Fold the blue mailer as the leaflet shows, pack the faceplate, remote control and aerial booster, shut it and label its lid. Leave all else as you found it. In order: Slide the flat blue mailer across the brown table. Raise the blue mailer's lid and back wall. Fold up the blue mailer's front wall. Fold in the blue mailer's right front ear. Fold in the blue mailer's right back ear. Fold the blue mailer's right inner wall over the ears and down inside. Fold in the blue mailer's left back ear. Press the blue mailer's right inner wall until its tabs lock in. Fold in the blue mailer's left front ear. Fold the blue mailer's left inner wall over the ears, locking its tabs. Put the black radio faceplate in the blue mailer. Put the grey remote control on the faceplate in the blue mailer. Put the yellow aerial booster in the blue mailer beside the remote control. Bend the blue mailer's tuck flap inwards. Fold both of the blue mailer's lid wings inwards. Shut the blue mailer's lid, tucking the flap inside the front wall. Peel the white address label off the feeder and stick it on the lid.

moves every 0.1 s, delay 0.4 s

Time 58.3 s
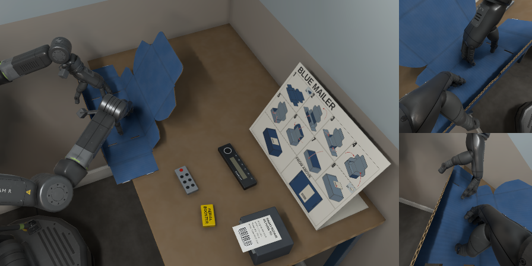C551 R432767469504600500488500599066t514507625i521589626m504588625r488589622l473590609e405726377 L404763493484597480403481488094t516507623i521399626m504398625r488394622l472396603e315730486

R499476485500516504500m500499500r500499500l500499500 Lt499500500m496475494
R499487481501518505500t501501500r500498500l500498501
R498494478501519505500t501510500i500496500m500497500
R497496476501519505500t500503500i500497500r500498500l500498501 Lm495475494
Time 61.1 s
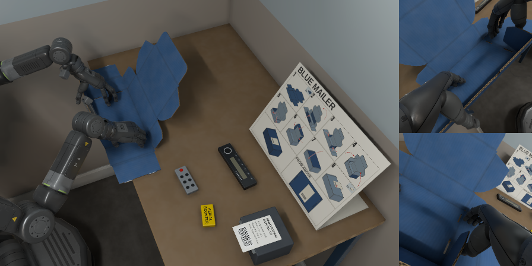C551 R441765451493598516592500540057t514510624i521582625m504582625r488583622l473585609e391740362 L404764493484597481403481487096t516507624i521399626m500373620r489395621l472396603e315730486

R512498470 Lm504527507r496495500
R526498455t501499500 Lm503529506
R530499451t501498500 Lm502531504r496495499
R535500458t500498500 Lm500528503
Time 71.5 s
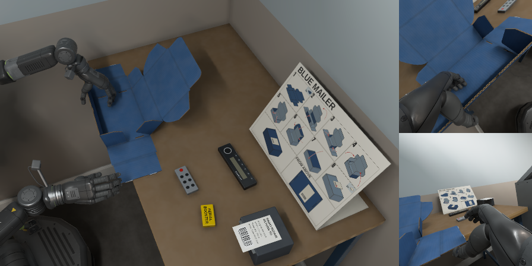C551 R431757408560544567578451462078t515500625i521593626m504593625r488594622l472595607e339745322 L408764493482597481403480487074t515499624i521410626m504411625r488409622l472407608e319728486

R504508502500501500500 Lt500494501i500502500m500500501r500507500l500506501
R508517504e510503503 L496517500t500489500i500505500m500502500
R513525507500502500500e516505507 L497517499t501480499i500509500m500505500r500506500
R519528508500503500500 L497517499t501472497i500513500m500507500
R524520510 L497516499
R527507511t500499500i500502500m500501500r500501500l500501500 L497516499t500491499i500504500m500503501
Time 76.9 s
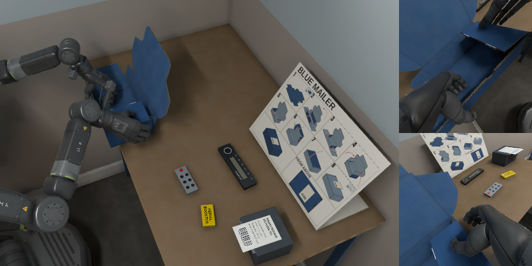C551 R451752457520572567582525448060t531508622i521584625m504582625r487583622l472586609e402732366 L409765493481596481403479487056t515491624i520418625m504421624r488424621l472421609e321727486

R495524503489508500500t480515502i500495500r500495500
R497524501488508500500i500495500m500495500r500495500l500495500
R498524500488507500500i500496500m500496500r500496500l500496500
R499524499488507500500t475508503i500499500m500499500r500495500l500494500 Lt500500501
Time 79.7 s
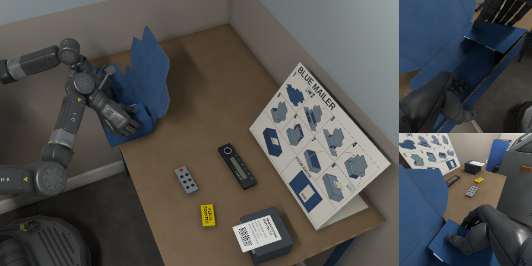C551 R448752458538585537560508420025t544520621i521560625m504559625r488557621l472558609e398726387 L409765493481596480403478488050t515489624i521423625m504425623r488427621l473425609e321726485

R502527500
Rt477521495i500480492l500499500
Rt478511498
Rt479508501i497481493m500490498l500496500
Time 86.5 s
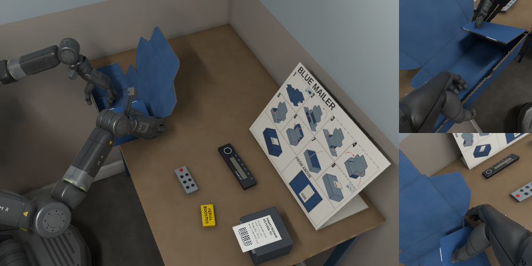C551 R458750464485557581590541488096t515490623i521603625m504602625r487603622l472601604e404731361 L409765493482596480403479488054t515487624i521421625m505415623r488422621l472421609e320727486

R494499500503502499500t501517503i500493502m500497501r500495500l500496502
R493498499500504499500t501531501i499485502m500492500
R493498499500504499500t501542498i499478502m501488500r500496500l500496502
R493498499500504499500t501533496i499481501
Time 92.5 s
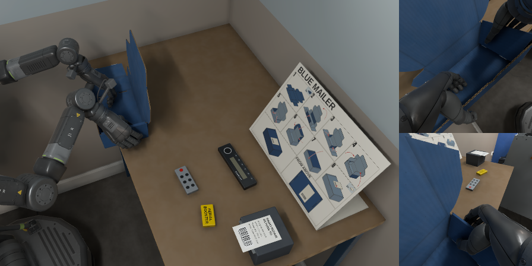C551 R447761456534583544562516423036t516519624i521569625m504572625r487571622l473576609e389735382 L409764493482596480403479488064t515494624i521412625m504417624r488418621l472417609e320727486

R500499501499502501500i500501500m500495500r500496500l500495500
R500498501499502501500m500495500r500495500l500495500
R500498501498502501500m500495500l500495500
Rt500503500m500500499l500494500
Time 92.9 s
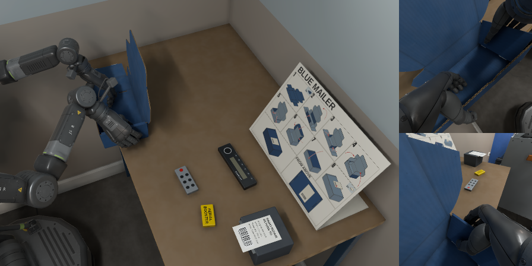C551 R447760456535584542559515421033t516517624i521565625m504566625r487564622l473570609e389734384 L409764493482596480403479488064t515494624i521412625m504417624r488418621l472417609e320727486

R501499501499501500500t501516497i500493498m500497498
R501499501499502500500t502529493i500487496m500494497
R501498500499502501500t503535489i499483495m500491497
R499496502497501500500t502525491i499484494m501491496e505495504
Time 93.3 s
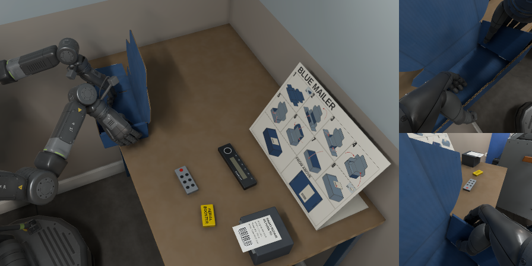C551 R447760456535585539557514419033t515517625i521567625m504562626r487560622l472565609e389733386 L409764493482596480403479488064t515494624i521412625m504417624r488418621l472417609e320727486

R498492503495500499500t502517493i499485494m501491496e508492505
R498489504494500497500i500485494e509490507
R497488505494500497500t503520492i500480493m500487496r500495500l500495500e508490507
R497490504495500498500t503521491m500487495r500494500l500494500e506492506
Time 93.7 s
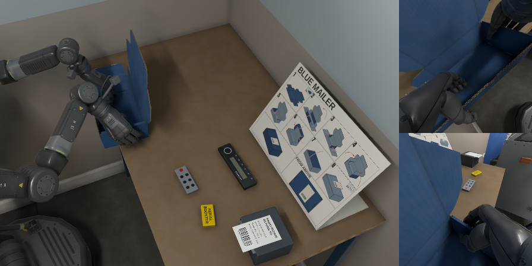C551 R447760455535586537555513418007t515538621i520560624m504558624r487560622l472561609e389733387 L409764493482596480403479488064t515494624i521413625m504417624r488418621l472417609e320727486

R498495504497499499500t503521491i499478492m501486495r500493499l500494500
R498499504t503523490i498477491m501485494r500495499l500495500
R498502504499499499500i497477490r500496500e502498501
R497504504498499499500t502525489m501486493r501495498e504497500
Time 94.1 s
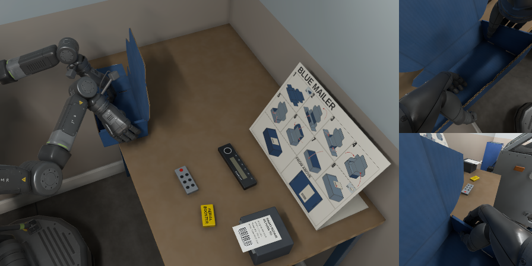C551 R447758456538588528554503416004t515538621i522559625m503556624r487556622l472557610e393729390 L409764493482596480403480488064t515494624i521413625m504418624r488420621l472417609e319728486

R497503504i500477489r501495498e505496500
R497501504e503497500
hold
hold
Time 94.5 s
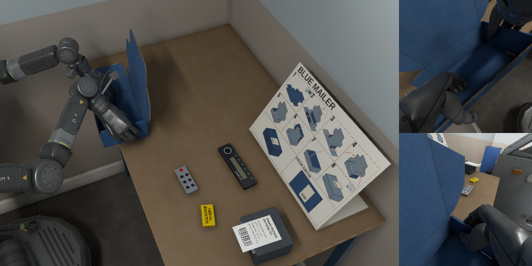C551 R448759455539588526555501416003t514537622i519557625m501554625r487552622l472553610e393728390 L409764493482596480403479488064t515494624i521413625m504418624r487420621l472417609e319728486

hold
R498502504500499500500m504486492r501496498
R497505504499499500500
R496509503497499500500
R496512503497500500500
R496514502497500500500
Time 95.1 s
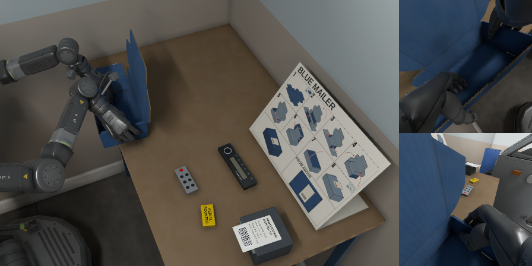C551 R447760455540588526555499416003t515537622i520557625m501554625r487551622l472552610e395727390 L409764493482596480403479488064t515494624i521413625m504418624r487420621l472417609e319727486

R496515502t503528486i499481491m503492496
hold
hold
hold
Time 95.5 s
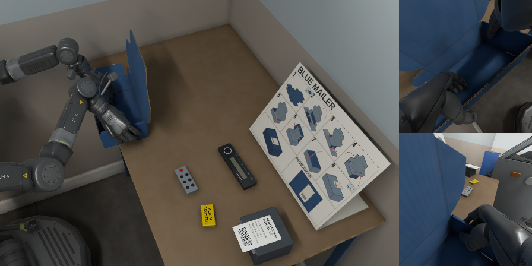C551 R447760455542588523555496416002t517537622i521557625m501552624r488550621l472552610e394727391 L408764493482596480403479488064t515494624i521412625m504417624r487419621l472417609e319727486

hold
L495515500i500502500m500497502r500495501l500494500
R497514502498500502500 L496515500t500498500i500503500r500494501
R497516502496500501500e500498503 L496516500t500499500m500498502l501497499
R496519503494499500500e500496505 L497516500t500495500m500500501r500500501l501506500
R496521503493500500500e499496507 Lt500492500i500502500m500501501
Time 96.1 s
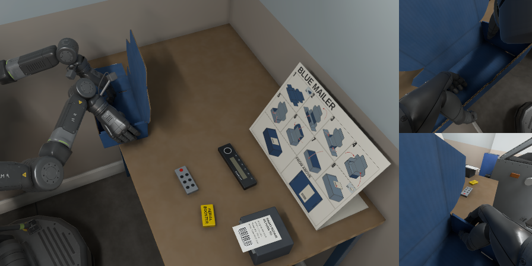C551 R447761455543588522555494417002t518539621i520557625m503554624r488550621l472552610e394727391 L408764493482596480403479488064t515494624i521412625m504417624r487419621l472417610e320727486

R497520502495500501500e498497506
R498519502497500502500e499499503
R498518501t498523489m502489495 Lt499497500
Lt499499500i500499500m499499501
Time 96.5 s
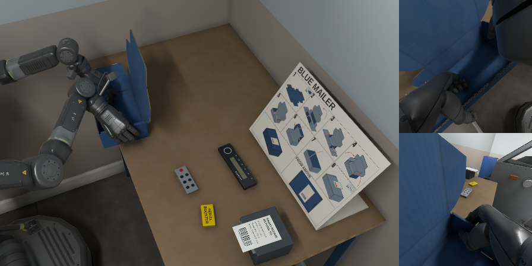C551 R446762455545588518555489417001t521540621i520559625m503554625r488551621l472552610e395725393 L409764493481596480403479488061t516492624i521415625m505417624r488420621l473416609e320727486

Lt499500500i500498500
R499517501 Lt500501500
Li500498500
Lm500498502
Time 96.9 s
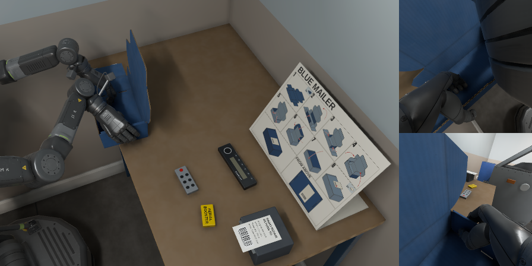C551 R446762455546587515555485418000t522542620i520559625m503555625r488551621l472552610e396724394 L409764493482596481403479488057t516489624i521416625m505418624r488420621l473418610e320727486

Lt499500501
R499516501501500503500t496519491i500480492m501490496r500497498
R499514500505500503500t496516493i500482493r500497499 Li500497500
R499511500510500503500t495514494i499483493m501491496 Lt500498500
R500508499515500503500t495513495i498484494m500491497 Lt500494500i500499500m499499502
R500504499517500503500t495513495 Lt500491500i500502500m499500501
R500501499519500503500t495513495i499485495m500492497 Lt500492500i500501500
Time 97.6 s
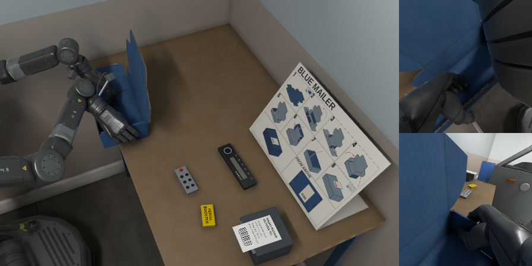C551 R446762455546587517555487417001t524542620i522560626m504555625r487551621l472552610e396724392 L409764493481596481403479488063t515494624i521415625m505418624r488420621l473418610e320727486

R499499500519500502500i499487495r501497499 Lt500496500i500499500m500498501
R499497501518500501500i499489496m501493497 Lt500498500
R499499502514500500500t497517493i499490496m501494497r501497499 Lt499500500i500498500
R499504503509500500500e499505490 Lm499497502
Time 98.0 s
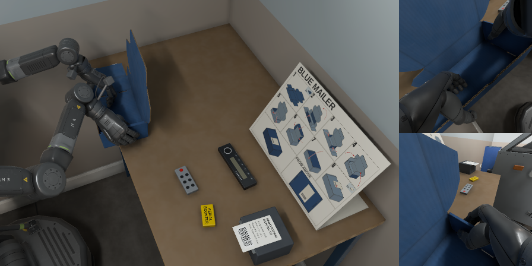C551 R446762455544583535555507416003t522538622i522557625m503555626r487552622l472552610e396729384 L409765493481596480403479488058t516491624i521416625m504419624r488421621l473418610e320727486

R498508503i499492497e499502495 Lt500500501
R498511503t498518493r500497499
R498513503 Li500497500
R498513503 Lt500499500
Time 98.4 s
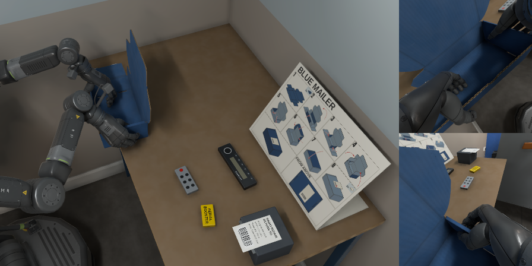C551 R446762454543576548554521419005t521535623i521556625m504555625r487553622l472552610e396733378 L409765493481596480403479488059t515492624i521416625m505419623r488421621l473418610e320727486

R498513504t496517494i499490496m501493498
Lt500498500i500499500
hold
Li500498500
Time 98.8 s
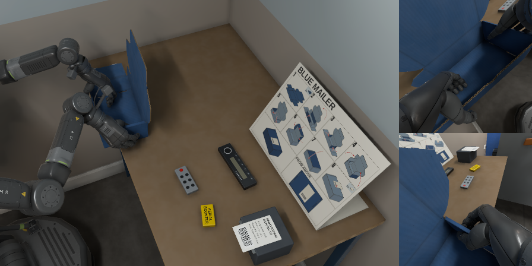C551 R446762454544575550554522419005t522535623i521556625m504555625r487553622l472552610e396733377 L409764493481596480403479488062t515493625i521415625m504418624r488421621l473418610e320727486

Lt500499500
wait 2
R498510503t496520492i499489496m500492497r501496498
R498508503t497516494i500491496m500494497r501497499
R498504503t499505498i500497499m500498499r500499500
R498500503t500499500i500501500m501500500r500501500
R499496503t500499500m500501500r500501500l500502500
R500493504500499499500l500501500
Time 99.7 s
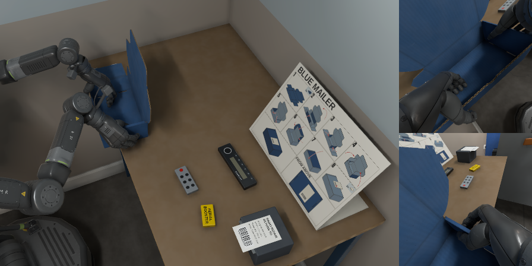C551 R446762454544575550554522419005t522535623i521555625m504555625r487553622l472552610e396733377 L409765493481596481403479488061t515493624i521415625m504419624r488421621l473418610e320727486

R504491505499499498500t500501500i500500499m500500499l500502500
R508491506497498497500t500501499r500500499
R511492506496498496500t501502499
R512494506495498496500
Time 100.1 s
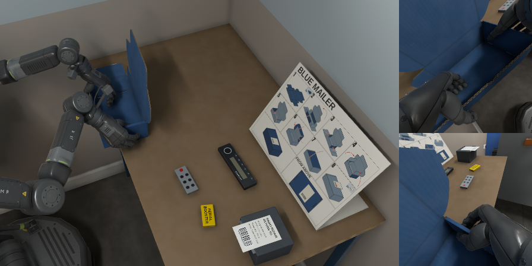C551 R446762454543575550554523419010t522532624i521558625m505557626r487555622l472553610e396733377 L409765493481596480403479488061t515494624i521416625m504420624r488422621l473418610e320727486

R513495506495499496500t494502500i500501500m499500500r501499499l500507500
R513495506495498495500t494506500i500499500m500499500l500502500
R511497505494495495500t496511498i500496499m500498499
R509499504494492494500t502517495i500492497m500496498
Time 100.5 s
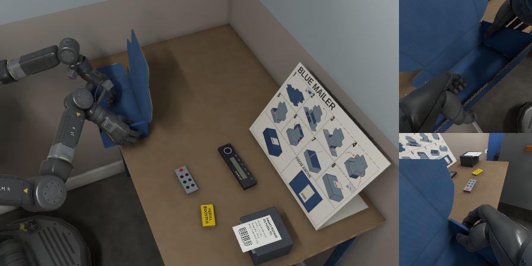C551 R449758456545576548557517419014t521530624i521559625m505558625r487556622l472555610e397731379 L409765493481596480403479488061t515493624i521416625m504419624r488422621l473418610e320727486

R508500503495488493500t504513496i500493498e510498488
R506500502496484492500t504510498i500495499l501498500 L494515499
R503500500496483491500t503507498m500499500
R500500499495484491500t501505499i500496499l500499500
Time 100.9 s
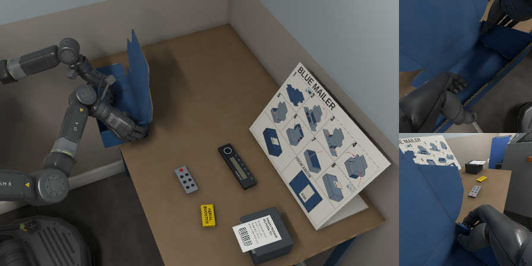C551 R453756458548576544561508421014t515531624i521561625m504558625r488555621l472557610e399728381 L409765493481596480403479488061t516493624i521415625m504419624r488422621l473418610e320727486

R497501499495485491500t499502499i500498499l500501500
R495501499495486492500t498501500i500499500l499501500
R495501500496488494500t497501499
R496501500497491495500i500497499
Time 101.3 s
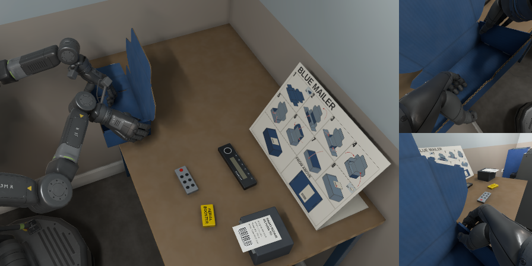C551 R455757459547573549577494436010t519533624i521560625m504555624r488555621l473555610e404728373 L409765493482596480403479488061t516493624i521414625m504419624r488422621l473418610e320727486

Rt497502499
Ri500494498
R498501501500499500500t496503500i500493498
Rt495503500i500491498
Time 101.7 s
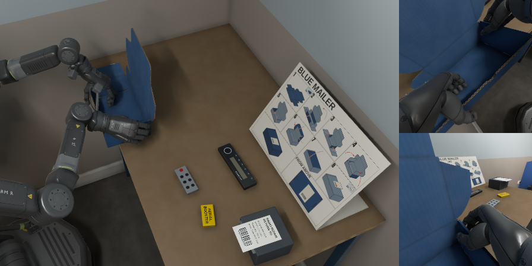C551 R454757459545572553585482451013t520532624i521564626m504555624r488555621l472556610e405729367 L409765493481596480403479487061t516493624i521415625m504419624r488422621l473418610e320727486

Rt495504499i500490497
Rt494504499i500489497
Ri500488496
R499500501500501501500t494503499m500501500r500501500l500502500 L494516499
R499500501501504503500t493503499i500488496 L494518499i500499500r500496501l500498500
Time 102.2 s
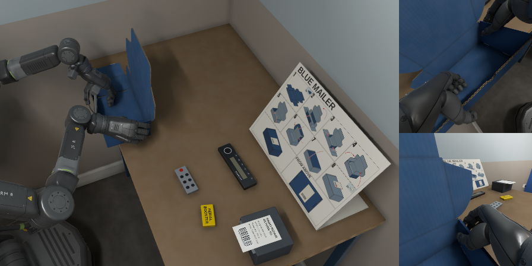C551 R454757458545572553586480453013t520532624i521565626m504555624r488555621l472556610e405729367 L409765493482596480403479487061t516493624i521415625m504419624r488422621l473418610e320727486

R499499502501508506500t493501498i501490496m500504500r500503500l500503500e498498513 L494519499t499498500i500501500r500494501l500496500
R500498503502513509500t494500498m500503500 L494520499t499497500r500493501
R500498504501513509500t495500498i500492496m500503500r500503500l501502500 Lm500495502r500491501
R500498504501509507500 Lt500497500i501500501m500494503r500490501
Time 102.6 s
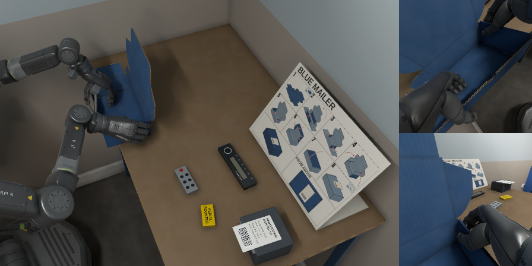C551 R454757458546572552585481451013t518532624i521564626m504556624r488556621l472557610e405729368 L410765493482596480403479488060t516493624i521415625m504420623r488423621l473417610e320727486

R500498503501505503500t498501499r500501500l500501500 Lm499493503r500488501
R501499503 Lt500497500m499492503r500486501
R503500504t500503500i500501500m500501501r500500501l500501500 Lm499491503r499486501
R506501505501501500500t502509499i499500501m500500501 Lm499490504r499486501
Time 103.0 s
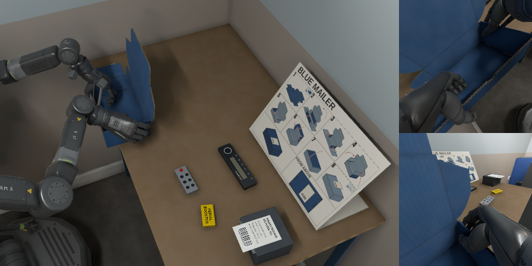C551 R454757459546576546578490439016t514530623i522561624m504559624r488559621l472560610e404728374 L410765494482596480403479487058t515492624i521416625m504421623r488423621l473414610e320727485

R508502506501501499500t503518495i499495499m500497499 Lt499498501m499489504r499485501
R509504506499499497500t504525491i499488496m500494497 Lr499485501
R508504506498496496500t502519493m500496498 Lm498488503r499485501
R506504505497496497500t500513496i500489497m500497500r500498500l500498500 Lt499499500r499485501
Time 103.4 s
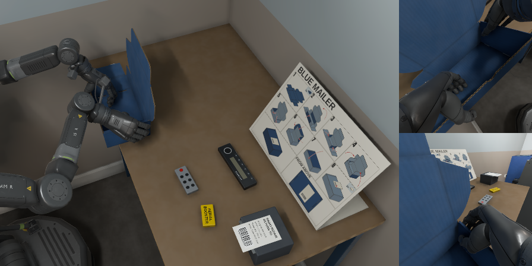C551 R455756459546576546576492436017t514530623i521563624m504560625r488559622l472561610e403727377 L410765494482596480403480487057t515490624i521416625m505420624r488420621l473414610e320727485

R505503503498497498500t500511497i500491498 Lm498488504r499485500
R504503503t499509498i501493499m500499500 L495521499r499484500
Rt499505499i501496499m500501500 Lt500501500i499500500
Rt498501500i501497500m500502501 Lm499488504
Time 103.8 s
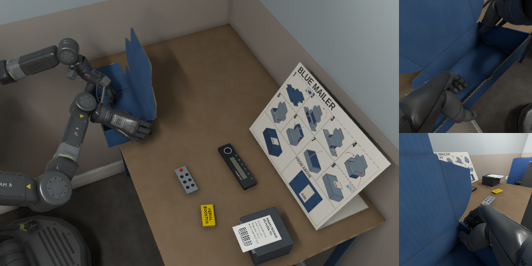C551 R457757461548575546578487438007t516537622i520562624m504556623r488559622l472561610e403727377 L409764493483597481403480487057t515489625i522416626m504418624r488418621l473414610e320727485

Rt498499500i500499500m500503501 Lr499485501
R502501502t497498500 Lt500501499m499487504
hold
Lm499486504
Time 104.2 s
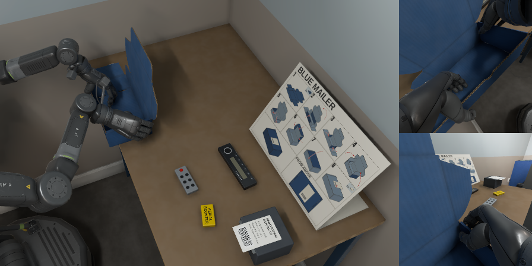C551 R457757461549574546578486439008t516536623i521562625m504556624r488557622l472559610e403727377 L409764493483597481403480487057t515489625i521416626m504417624r488416621l473414610e320727485

Rt498502499i500497499m500499500r500498500l500499500 Lm499485504
Rt498502500r500499500
R502503502t499501500i500499500 Lm499484503r498484500
Rt500499500i500501500m500501500r500502500l500501500
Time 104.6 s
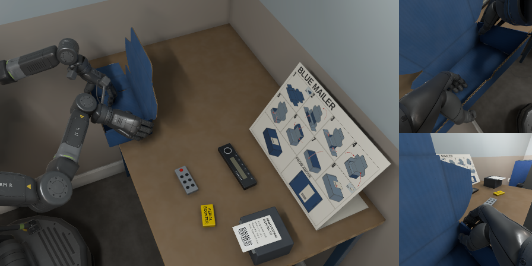C551 R457757461549574546578486439014t515532624i521563625m504559625r488557622l472559610e403727377 L410764493483597481403480487058t515490624i521416626m504418625r488416621l473414610e320727485

R502502501t500498500i500502500m500503500r500503500l500503500
R501501500500499501500t500501500i500499500m500501500r500501500l500501500 Lt500499501m499483503
R501501500499498501500t499501500i500499500m500501500r500501500l500501500
R501500500499498500500t498499500i500501500m500502500r500502500l500502500
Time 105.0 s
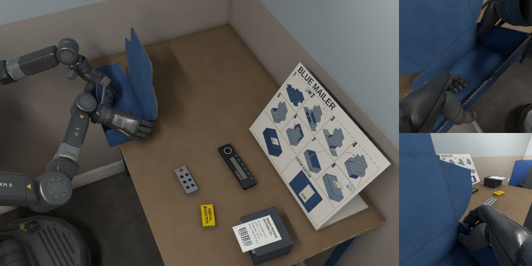C551 R457757461549574546578486439014t515532624i521564625m504558625r488557622l472558610e403727377 L409764493483597481403480487059t515491624i521416626m504418625r488416622l473414610e320727485

R501500500t498494499i500506499m500509500r500509500l500508500
Rt498492500i500507500m500509501r500509500l500511500 Lm500483503
R503502501t498493500i500505500m500507501r500509500l501508500 Lm500482503
R504503503t498496500i500499500l500505500 Lt501499500
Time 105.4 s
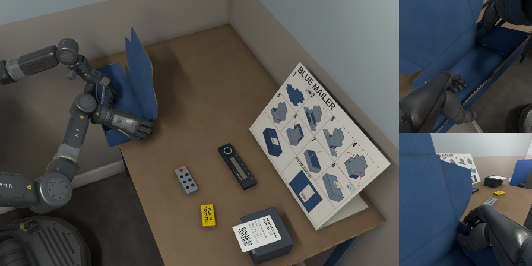C551 R456757461547575547580486441018t517530624i521566626m504560625r488559622l472561610e404727376 L409764493483597481403480487059t515491625i521416626m504418625r488415622l473414610e320727485

R506504505500499500500
R507504506t498500500i500499500m500498500r500498500l500498500
R506504505498497499500t500501500i500499500m500499500r500497500 Lm499482503
R505503504497496498500t501509499i500498500m500498499r500495500l500496500
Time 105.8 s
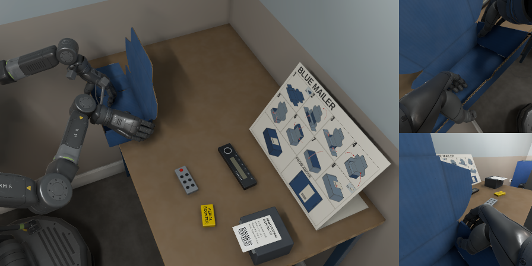C551 R457757461547575547580486441035t515521624i521572625m504569625r488570622l473571610e404727376 L409764493483597481403480487059t515491625i521416626m504417625r488415622l473414610e320727485

R504503503497496497500t502520496i500492498m500496498 Lm499481503
R504502502498497498500t503531490i500486496m500493497 Lt500499500
Rt503533486i500484495m501492497
R503501501499499500500t501518493i500489497m501496499 Lt499499499m499481502
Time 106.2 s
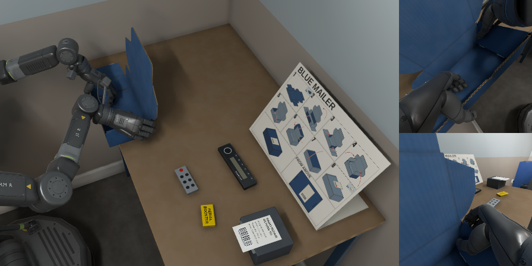C551 R458758462547575547581484444034t515520624i521570625m504568625r488568622l472569610e404727377 L409764493483597481403480487059t516490625i521416626m504417625r488415622l473414610e320727486

Rt498505499i500489497m500497500r500496500l500495499 Lr497485500
Rt498502501i500492499r500495500 Lm499480502
Rt498501501i500494499m500498501r500495500l500495500 Lr497486500
Rt498501501i499495499r500497500l501497500 Lt500501500
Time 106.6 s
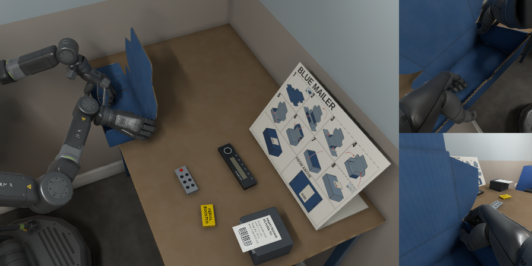C551 R458758463547575547583481447005t518542619i521563624m505561622r488565622l472568610e404726376 L409764493483597481403480487058t515490624i521416626m504417625r488415622l473414610e320727486

Rt497498501i499497499r500497500l501497500 Lt500501501m500480502
R502503503t497496501i500498500m500500501l500497500
R503504503t497495501i500499500m500501501
R503504503t498496501
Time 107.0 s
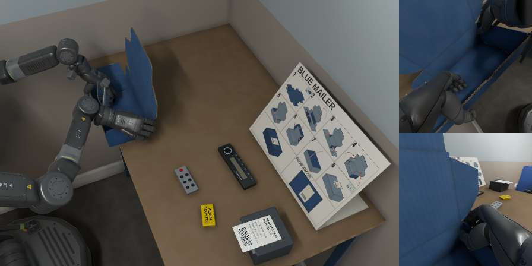C551 R459758463547575547583481447006t517539622i521562624m504559623r488560622l472562609e404726376 L409764493483597481403480487058t515489624i521416626m504417625r487415622l473414610e320727486

Ri500499500m500501501 Lm500480502
Rt499499500i501500500
Rt499499500 Lr497487500
Lm500479502
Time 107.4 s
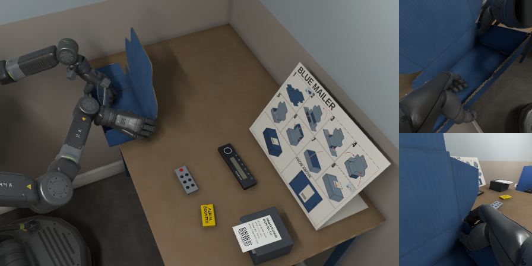C551 R459758463547575547583481447013t516534623i521562625m504560625r488557622l472559609e404726377 L409764493483597481403480487060t515491625i521416626m504417625r487415622l473414610e320727486

Ri499500500 Lt501498500
Lm501479502
R502501501t499500500 Lr497488500
R501501501
